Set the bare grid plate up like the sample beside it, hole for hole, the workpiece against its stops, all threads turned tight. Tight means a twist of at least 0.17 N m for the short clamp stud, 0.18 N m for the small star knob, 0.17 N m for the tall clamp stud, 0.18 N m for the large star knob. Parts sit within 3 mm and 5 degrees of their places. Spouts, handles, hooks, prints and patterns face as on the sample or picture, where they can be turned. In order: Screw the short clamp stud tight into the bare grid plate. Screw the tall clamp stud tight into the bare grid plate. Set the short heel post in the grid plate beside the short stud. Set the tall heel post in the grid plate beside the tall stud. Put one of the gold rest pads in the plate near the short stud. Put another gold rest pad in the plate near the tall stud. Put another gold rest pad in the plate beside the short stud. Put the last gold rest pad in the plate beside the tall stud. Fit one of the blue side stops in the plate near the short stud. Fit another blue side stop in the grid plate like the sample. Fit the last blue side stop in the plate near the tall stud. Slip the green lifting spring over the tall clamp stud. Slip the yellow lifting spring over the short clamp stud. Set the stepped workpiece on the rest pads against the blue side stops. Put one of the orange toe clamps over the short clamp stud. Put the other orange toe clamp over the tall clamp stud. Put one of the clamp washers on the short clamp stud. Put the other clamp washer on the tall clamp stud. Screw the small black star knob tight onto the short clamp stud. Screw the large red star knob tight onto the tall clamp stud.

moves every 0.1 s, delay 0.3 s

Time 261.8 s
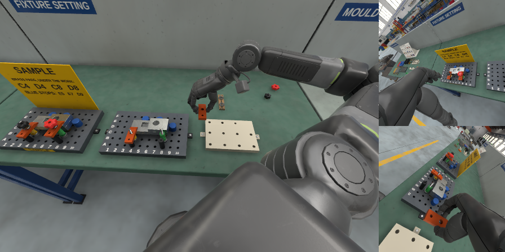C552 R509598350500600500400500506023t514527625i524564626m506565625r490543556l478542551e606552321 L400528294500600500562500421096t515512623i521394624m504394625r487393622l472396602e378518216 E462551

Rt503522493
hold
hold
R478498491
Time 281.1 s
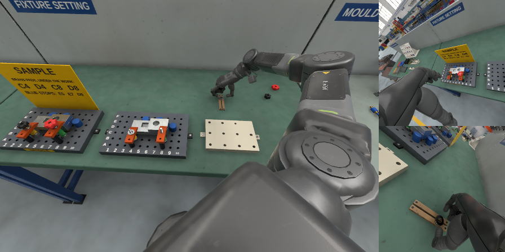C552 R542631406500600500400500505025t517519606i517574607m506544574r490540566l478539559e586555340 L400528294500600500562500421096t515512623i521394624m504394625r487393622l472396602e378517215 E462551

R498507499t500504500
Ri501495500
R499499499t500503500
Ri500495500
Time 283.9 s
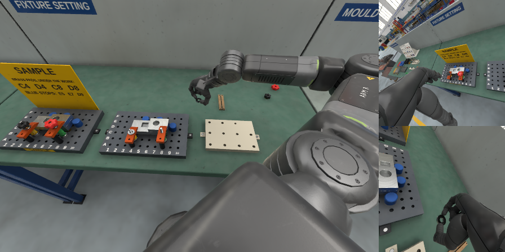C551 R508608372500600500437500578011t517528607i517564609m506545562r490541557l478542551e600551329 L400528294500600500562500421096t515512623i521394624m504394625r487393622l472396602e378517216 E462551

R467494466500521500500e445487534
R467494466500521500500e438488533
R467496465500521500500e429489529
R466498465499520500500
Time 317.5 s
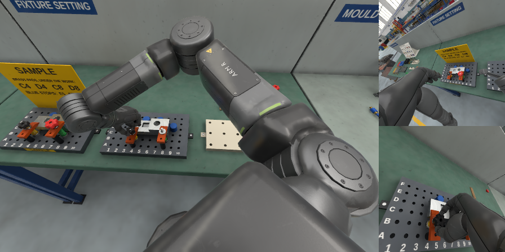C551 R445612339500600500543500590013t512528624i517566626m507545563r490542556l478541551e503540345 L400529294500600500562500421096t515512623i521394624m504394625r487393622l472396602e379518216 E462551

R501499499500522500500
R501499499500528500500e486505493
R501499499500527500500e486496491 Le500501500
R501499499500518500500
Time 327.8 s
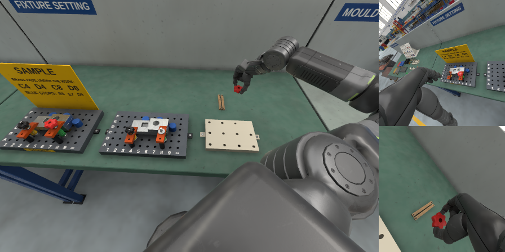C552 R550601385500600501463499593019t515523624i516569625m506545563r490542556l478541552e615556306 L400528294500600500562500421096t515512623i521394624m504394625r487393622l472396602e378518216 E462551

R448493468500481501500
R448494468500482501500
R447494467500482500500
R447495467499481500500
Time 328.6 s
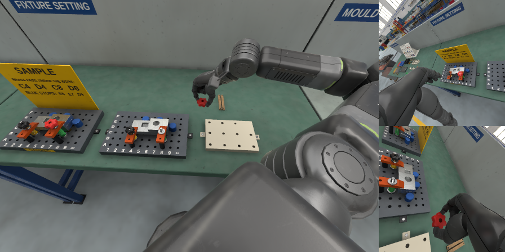C551 R510597360500600500422500563019t515523624i516569625m506545563r490542556l478541552e605552322 L400528294500600500562500421096t515512623i521394624m504394625r487393622l472396602e378518216 E462551

R449501468500482500500e456487534 Le500500499
R451504469500483500500e455486531
R457507473500485500500
R471511481500489501500
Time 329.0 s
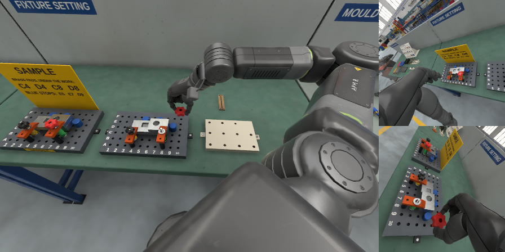C551 R489597347500600500409500542019t515523624i516569625m506545563r490542556l478541552e592548336 L400528294500600500562500421096t515512623i521394624m504394625r487393622l472396602e378518216 E462551

R484512489500493501500
R495508496
hold
hold
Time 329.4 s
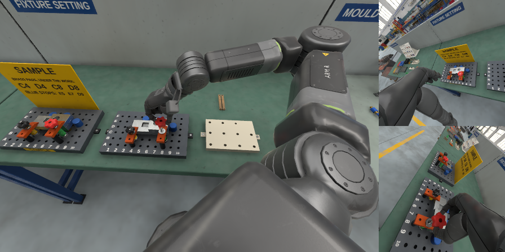C552 R475600338500600500403500525019t515523624i516569625m506545563r490542556l478541552e576544346 L400528294500600500562500421096t515512623i521394624m504394625r487393622l472396602e379518216 E462551

R501499499
hold
hold
hold
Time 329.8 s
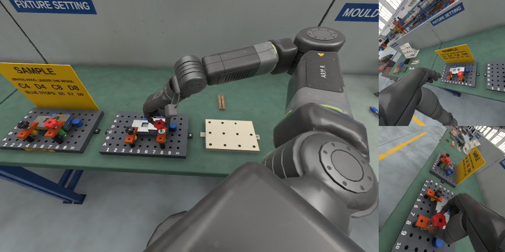C552 R474602338500600500403500523019t515523624i516569625m506545563r490542556l478541552e574545347 L400528294500600500562500421096t515512623i521394624m504394625r487393622l472396602e378518216 E462551

R502500500
hold
hold
R500499499500499500500
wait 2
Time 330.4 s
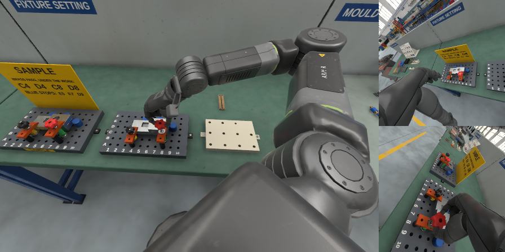C552 R474602338500600500403500523019t515523624i516569625m506545563r490542556l478541552e575545347 L400528294500600500562500421096t515512623i521394624m504394625r487393622l472396602e378518216 E462551

R500500498
R501501497
R501503497
R501503498
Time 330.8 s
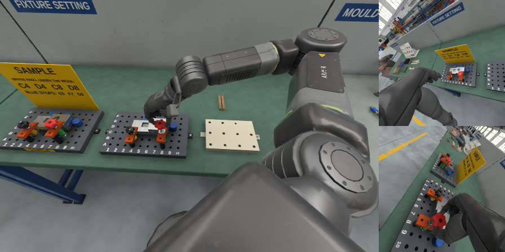C552 R474602338500600500403500523019t515523624i516569625m506545563r490542556l478541552e575545347 L400528294500600500562500421096t515512623i521394624m504394625r487393622l472396602e378518216 E462551

R500504499
R500503499
R500504499t503518495i501484496r500501499l500501499
R500505499
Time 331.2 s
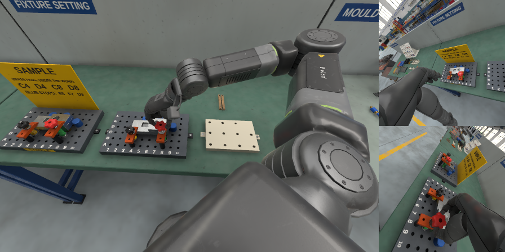C552 R475603337500600500403500523019t515523624i516569625m506545563r490542556l478541552e575545347 L400528294500600500562500421096t515512623i521394624m504394625r487393622l472396602e378518216 E462551

R500505499
R500504499
R500502499
hold
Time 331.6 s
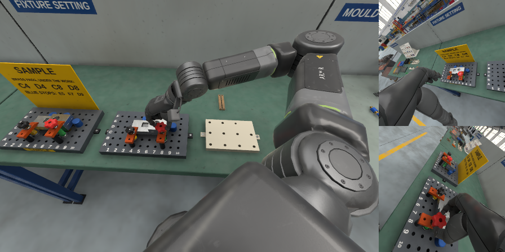C552 R475605337500600500403500523018t517524624i514570625m506545563r490543555l478542551e575546347 L400528294500600500562500421096t515512623i521394624m504394625r487393622l472396602e378518216 E462551

Rt501517496
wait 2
Rt500509498i501491498
Rt501500500i500500501
Rt500499500i500501500
R501499497t500499500i500501500
R503498487t500498500i500502499
R506497482t500497500i500502500
R510498501t500495500i501504500m500499504r500498502l500498503
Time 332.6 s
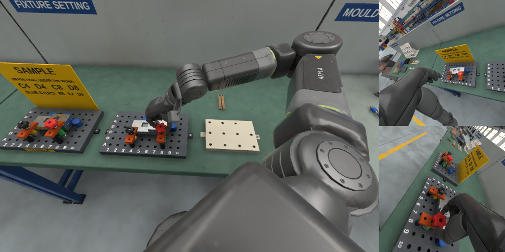C552 R475606337500600500403500523021t516522624i514571626m506545563r490543555l478542551e575547347 L400528294500600500562500421096t515512623i521394624m504394625r487393622l472396602e378518216 E462551

R510499527t499495500m500499506r500498506l500499503
R499499534t499497500i501499499r500499505l500499504
R485499519m500500506r500499507l501498504
R479499487i500498499m500500506l501498504e474495512
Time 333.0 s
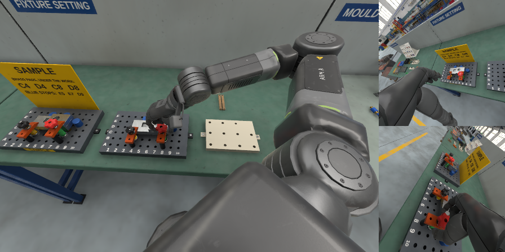C552 R476606334500600500402500522027t516520624i514579626m506544563r490542556l478542551e577547346 L400528294500600500562500421096t515512623i521394624m504394625r487393622l472396602e379518216 E462551

R484499464i500499500r500500504l501499503e477497509
R501499464m500500503r500500502l501499502e495498502
R516499481t504505500r500500502l500500502
R522499513r500500501
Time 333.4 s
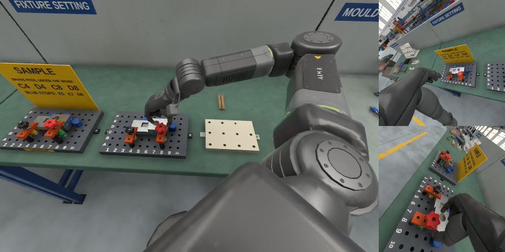C552 R473606340500600500403500523030t513515624i515578625m506544571r490540563l478539557e573546347 L400528294500600500562500421096t515512623i521394624m504394625r487393622l472396602e378518216 E462551

R517499534t500501500
R499499535
R484500518t499500500
R477500486
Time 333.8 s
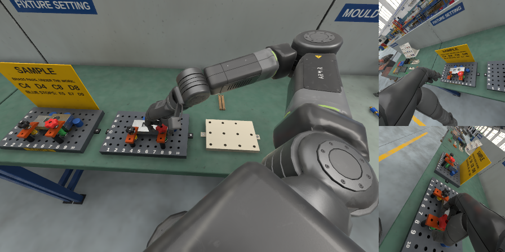C551 R476606334500600500403500523029t516516624i515577625m506543574r490540566l478539559e576546347 L400528294500600500562500421096t515512623i521394624m504394625r487393622l472396602e379518216 E462551

R484499464
R502499463t501500500
R517498481t505505500
R522499513t502502500
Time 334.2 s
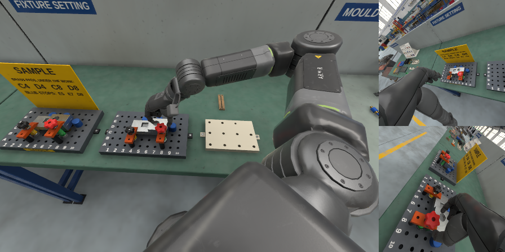C552 R473606340500600500403500523029t514516624i515577625m506543574r490540566l478539559e573546347 L400528294500600500562500421096t515512623i521394624m504394625r487393622l472396602e378518216 E462551

R516499534e522498490
R498500535
R484500518
R478500486
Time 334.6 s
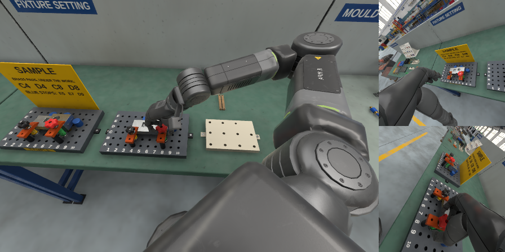C551 R477606334500600500403500523029t515516624i515577625m506543574r490540566l478539559e577547347 L400528294500600500562500421096t515512623i521394624m504394625r487393622l472396602e379518216 E462551

R484499464
R501498463
R516498480
R522499512
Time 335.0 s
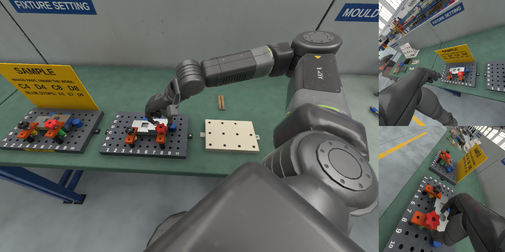C552 R473607341500600500403500523029t515516624i515577625m506543574r490540566l478539559e573546347 L400529294500600500562500421096t515512623i521394624m504394625r487393622l472396602e378518216 E462551

R517500535
R499500535e503496499
R484500518
R477499486
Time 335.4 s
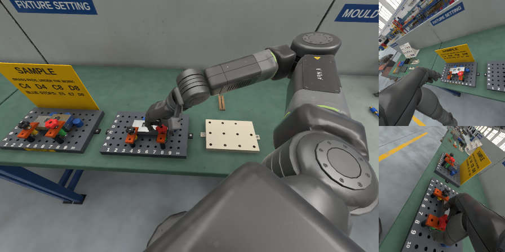C551 R476606334500600500403500523029t515516624i515577625m506543574r490540566l478539559e576547347 L400529294500600500562500421096t515512623i521394624m504394625r487393622l472396602e378518216 E462551

R484499464
R502499463t501501500
R517498480
R522499512
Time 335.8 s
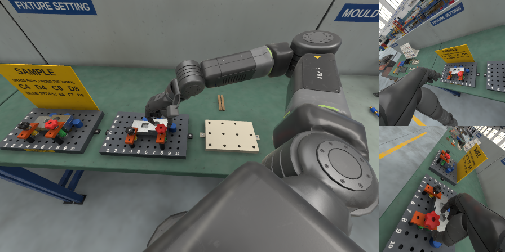C552 R472607341500600500403500523030t514516624i515577625m506543574r490540566l478539559e573546347 L400529294500600500562500421096t515512623i521394624m504394625r487393622l472396602e378518216 E462551

R516499535
R498500534
R484500518e484495508
R478500486e474495512
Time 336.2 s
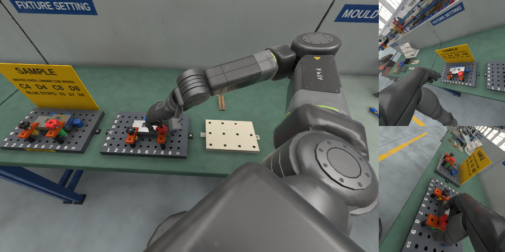C551 R476607334500600500403500523029t515516624i515577625m506543574r490540566l478539559e576547347 L400529294500600500562500421096t515512623i521394624m504394625r487393622l472396602e378518216 E462551

R484499464e477496510
R502499463
R517498480
R522499512
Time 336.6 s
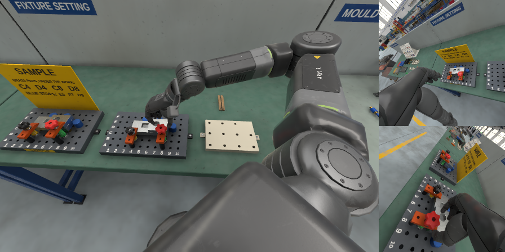C552 R473607342500600500403500523029t515516624i515577625m506543574r490540566l478539559e573546348 L400529294500600500562500421096t515512623i521394624m504394625r487393622l472396602e378518216 E462551

R518499534
R510499533
hold
Ri500496500
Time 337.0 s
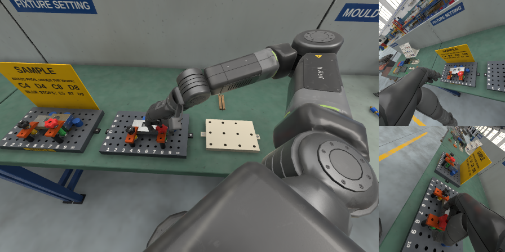C551 R476606332500600500403500523029t515516624i515577625m506543574r490540566l478539559e577546346 L400528294500600500562500421096t515512623i521394624m504394625r487393622l472396602e379518216 E462551

Ri500499500
hold
hold
R488500502
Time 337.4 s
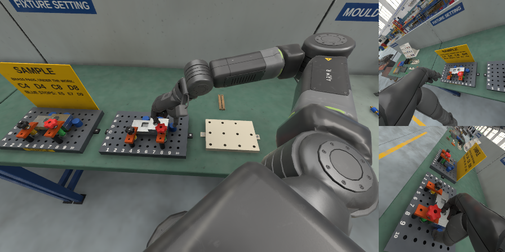C552 R479606342500600500403500523029t515516624i515577625m506543574r490540566l478539559e580547344 L400528294500600500562500421096t515512623i521394624m504394625r487393622l472396602e378518216 E462551

R478500501
R475500483
R484500464
R502499464e495498503
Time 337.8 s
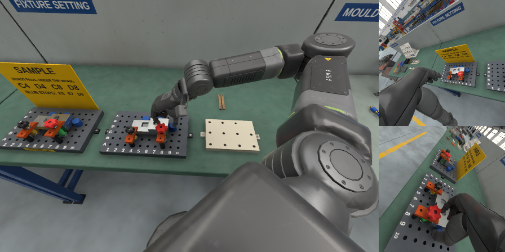C552 R478606342500600500403500523029t515517624i515577625m506543574r490540566l478539559e579546345 L400528294500600500562500421096t515512623i521394624m504394625r487393622l472396602e378518216 E462551

R517499481
R522498513
R516500535
R499499535
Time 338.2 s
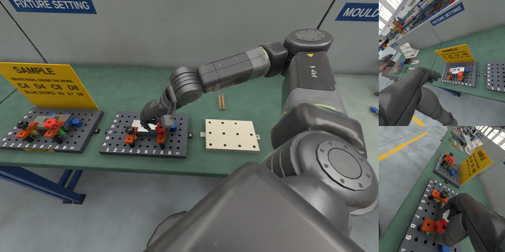C552 R472607333500600500403500522030t514515624i515577625m506543574r490540566l478539559e571546348 L400528294500600500562500421096t515512623i521394624m504394625r487393622l472396602e378518216 E462551

R484500518
R478499486
R484499463
R502499463
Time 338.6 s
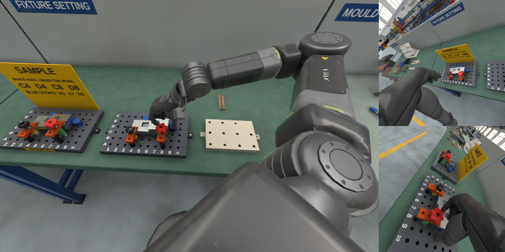C551 R477607342500600500403500523029t515516624i515578625m506543574r490540566l478539559e578546346 L400528294500600500562500421096t515512623i521394624m504394625r487393622l472396602e378518216 E462551

R516499480
R522499512
R516499535e522498490
R499499535e502496500
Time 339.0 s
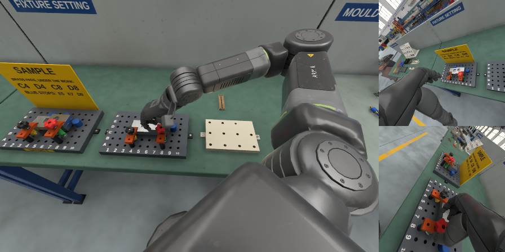C552 R472607333500600500403500522031t514515624i515577625m506543574r490540566l478539559e571546348 L400528294500600500562500421096t515512623i521394624m504394625r487393622l472396602e378518216 E462551

R484500518e483495507
R478500485e474497512
R484498464
R501498463
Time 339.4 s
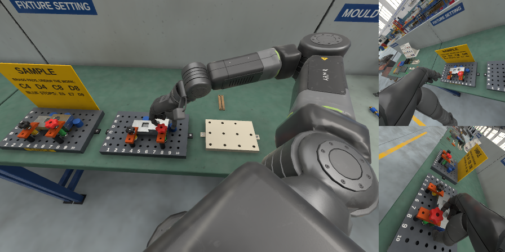C551 R477607342500600500403500523029t515516624i515578625m506543574r490540566l478539559e578547346 L400528294500600500562500421096t515512623i521394624m504394625r487393622l472396602e378518216 E462551

R516498480
R522499512
R517500535
R499500535
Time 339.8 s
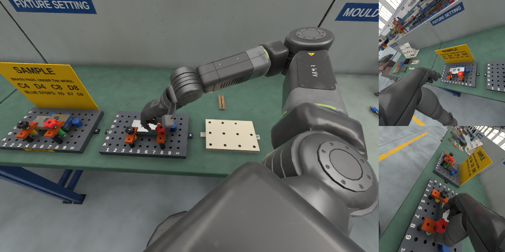C552 R472607333500600500403500522031t514515624i515577625m506543574r490540566l478539559e571545348 L400528294500600500562500421096t515512623i521394624m504394625r487393622l472396602e379518216 E462551

R484500517
R477499486
R484499464e476496510
R502499463
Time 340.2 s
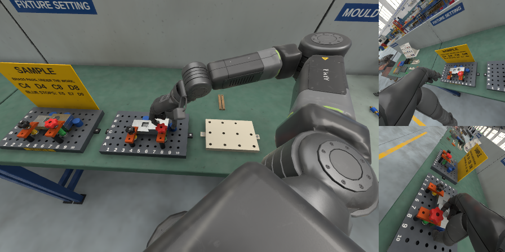C551 R477607342500600500403500523029t515516624i515578625m506543574r490540566l478539559e578547346 L400528294500600500562500421096t515512623i521394624m504394625r487393622l472396602e378518216 E462551

R517498480
R522500512
R516499535
R498499535
